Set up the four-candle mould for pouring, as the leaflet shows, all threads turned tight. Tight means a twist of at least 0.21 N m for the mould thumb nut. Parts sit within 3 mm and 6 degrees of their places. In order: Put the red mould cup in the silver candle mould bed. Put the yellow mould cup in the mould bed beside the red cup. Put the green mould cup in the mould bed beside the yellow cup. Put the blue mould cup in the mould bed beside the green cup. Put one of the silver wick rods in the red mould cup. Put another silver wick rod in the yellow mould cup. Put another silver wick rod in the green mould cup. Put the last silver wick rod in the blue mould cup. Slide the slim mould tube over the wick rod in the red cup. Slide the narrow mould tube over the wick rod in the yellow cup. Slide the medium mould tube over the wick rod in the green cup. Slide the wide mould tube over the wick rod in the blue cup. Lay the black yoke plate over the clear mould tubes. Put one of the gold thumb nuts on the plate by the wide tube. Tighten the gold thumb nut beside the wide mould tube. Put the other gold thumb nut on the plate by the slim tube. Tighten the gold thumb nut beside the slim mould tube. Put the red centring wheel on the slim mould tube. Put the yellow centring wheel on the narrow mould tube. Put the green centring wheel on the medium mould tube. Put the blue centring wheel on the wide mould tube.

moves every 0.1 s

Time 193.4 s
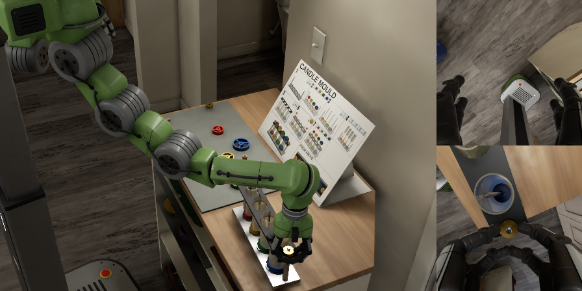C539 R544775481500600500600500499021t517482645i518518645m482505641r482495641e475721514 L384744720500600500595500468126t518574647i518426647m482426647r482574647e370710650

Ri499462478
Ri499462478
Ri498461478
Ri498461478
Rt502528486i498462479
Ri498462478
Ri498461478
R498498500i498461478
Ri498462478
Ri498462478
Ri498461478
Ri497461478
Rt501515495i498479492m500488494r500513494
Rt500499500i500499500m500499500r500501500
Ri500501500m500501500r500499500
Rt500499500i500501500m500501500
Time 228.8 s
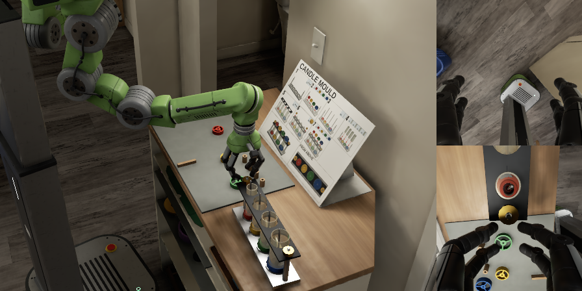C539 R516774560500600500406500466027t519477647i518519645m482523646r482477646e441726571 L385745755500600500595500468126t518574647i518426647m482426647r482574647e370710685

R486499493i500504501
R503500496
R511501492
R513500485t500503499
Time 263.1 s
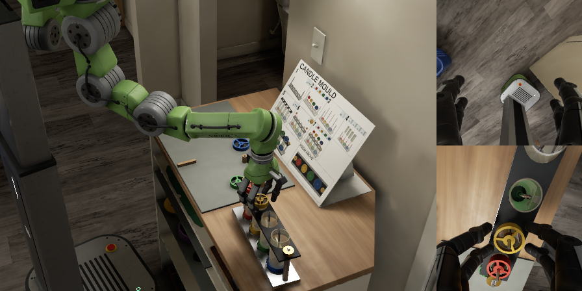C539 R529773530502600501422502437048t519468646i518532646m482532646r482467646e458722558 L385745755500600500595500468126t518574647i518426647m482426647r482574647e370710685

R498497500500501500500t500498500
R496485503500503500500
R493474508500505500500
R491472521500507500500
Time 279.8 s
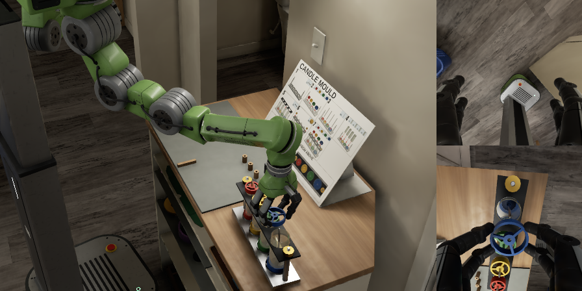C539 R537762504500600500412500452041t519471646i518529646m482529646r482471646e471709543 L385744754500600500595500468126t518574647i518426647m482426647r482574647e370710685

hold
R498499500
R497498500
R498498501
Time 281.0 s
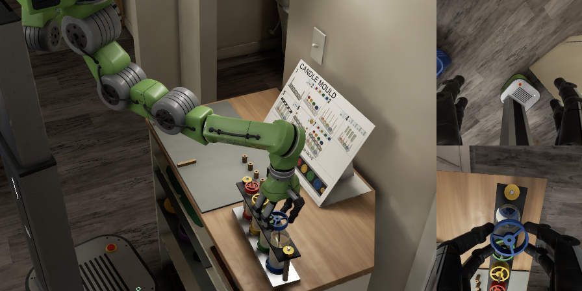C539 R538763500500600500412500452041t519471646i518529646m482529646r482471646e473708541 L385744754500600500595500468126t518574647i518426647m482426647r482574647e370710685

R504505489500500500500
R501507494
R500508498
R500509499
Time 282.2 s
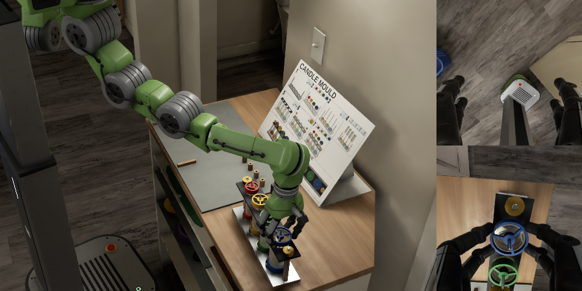C539 R541773497500600500412500452041t519471646i518529646m482529646r482471646e476709538 L385744754500600500595500468126t518574647i518426647m482426647r482574647e370710685

hold
Ri501487497m501486496r501514496
Rt500506499i501490498m501490498r501511498
Rt500502499i500497499m500496499r500504499
Rt500499500i500501500m500501500r500499500
Rt500499500i500501500m500501500r500499500
Rt500498500i500502500m500502500r500499500
Rt500498500i500502500m500502500r500498500
Rt500494500i500506500m500506500r500494500
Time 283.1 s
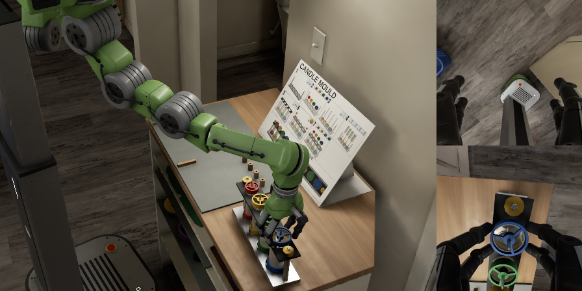C539 R540773497500600500412500452047t519468646i518531646m482532646r482468646e476709538 L385744754500600500595500468126t518574647i518426647m482426647r482574647e370710685

Rt500489500i500511500m500511500r500489500
hold
R499499501
hold
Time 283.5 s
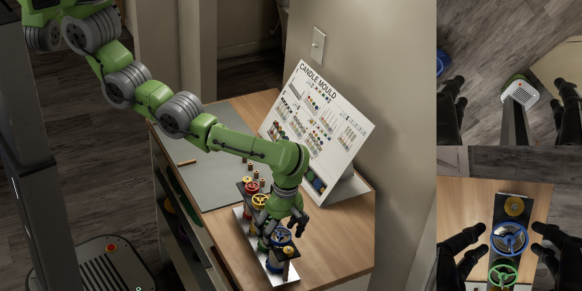C539 R540773497500600500412500452067t519458646i518541646m482542646r482458646e476709538 L385744754500600500595500468126t518574647i518426647m482426647r482574647e370710685

hold
R498496501
R495485503
R491473507
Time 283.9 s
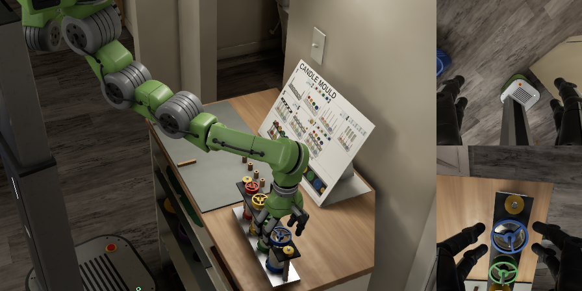C539 R540771497500600500412500452068t519458646i518542646m482543646r482458646e475709539 L385744754500600500595500468126t518574647i518426647m482426647r482574647e370710685

R483467512
R476467516
R472470516
R474475514
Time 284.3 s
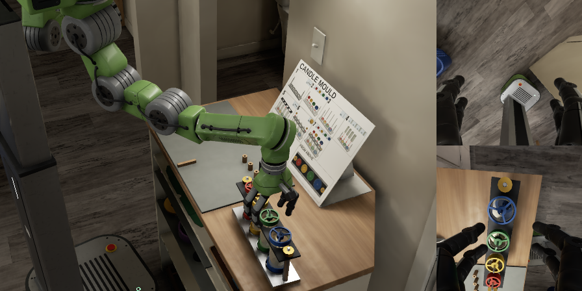C539 R532758503501600500412501452069t519458646i518542646m482543646r482458646e467710544 L385744754500600500595500468126t518574647i518426647m482426647r482574647e370710685

R483486509
R493495503
hold
hold
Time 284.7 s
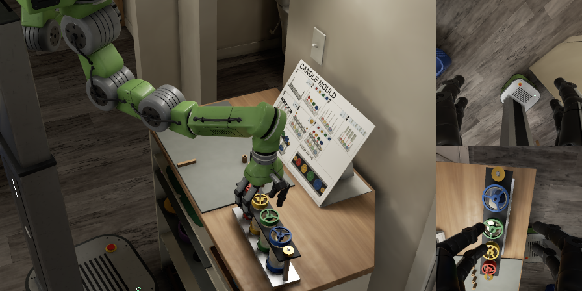C539 R528754505500600500412500452069t519458646i518542646m482543646r482458646e464709545 L385745755500600500595500468126t518574647i518426647m482426647r482574647e370710685

hold
hold
hold
hold
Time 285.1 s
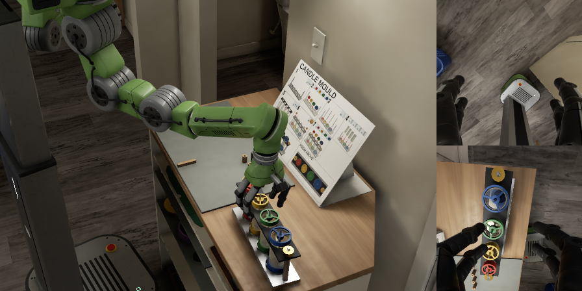C539 R528754505500600500412500452069t519458646i518542646m482543646r482458646e465709545 L385744754500600500595500468126t518574647i518426647m482426647r482574647e370710685

hold
hold
hold
hold
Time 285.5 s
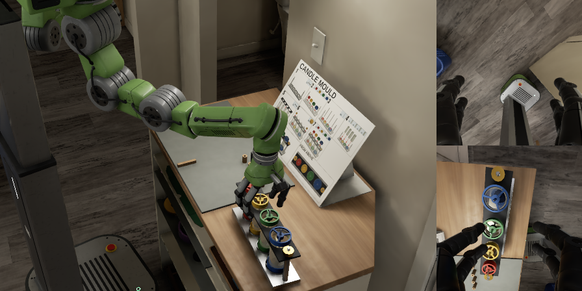C539 R528754505500600500412500452069t519458646i518542646m482543646r482458646e465709545 L385744754500600500595500468126t518574647i518426647m482426647r482574647e370710685

hold
hold
hold
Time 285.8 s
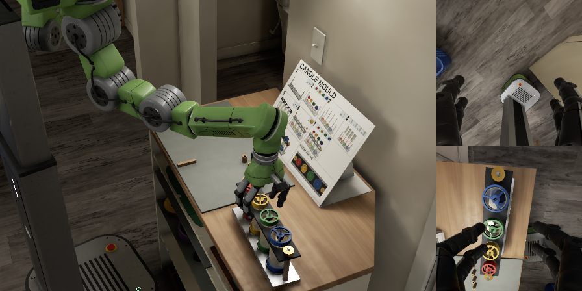C539 R528754505500600500412500452069t519458646i518542646m482543646r482458646e465709545 L385744754500600500595500468126t518574647i518426647m482426647r482574647e370710685

hold
R499499500
done
